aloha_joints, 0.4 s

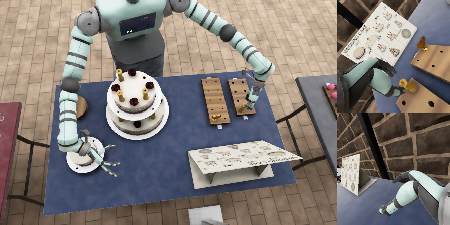R joints 57 46 -3 54 116 -74 29, 704 -306 163, 4 86 -51, 100 -4 0, 81, tips 13 -1 104, 18 79 105, 3 128 86. L joints 62 57 -19 57 102 -84 -8, 676 404 127, 0 -1 -100, -86 51 0, 40, tips 13 -13 105, 18 -66 105, 3 -66 105. Torso joints 152. Base. Camera 960 -204 1117, -35 19 -92, 37 93 5
[1.087, 0.997, -0.331, 1.003, 1.776, -1.459, -0.133, 0.49, 0.013, -0.013, 0.105, 0.018, -0.066, 0.105, 0.003, -0.066, 0.105, 0.997, 0.796, -0.060, 0.939, 2.025, -1.289, 0.507, 1.00, 0.013, -0.001, 0.104, 0.018, 0.079, 0.105, 0.003, 0.128, 0.086, 0.152, 0.000, 0.000, 0.000]

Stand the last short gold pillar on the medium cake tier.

[1.085, 0.990, -0.332, 0.990, 1.761, -1.444, -0.147, 0.48, 0.013, -0.015, 0.105, 0.018, -0.064, 0.105, 0.003, -0.064, 0.105, 0.997, 0.796, -0.060, 0.938, 2.025, -1.290, 0.507, 1.00, 0.013, 0.000, 0.104, 0.018, 0.078, 0.105, 0.003, 0.128, 0.086, 0.152, 0.000, 0.000, 0.000]
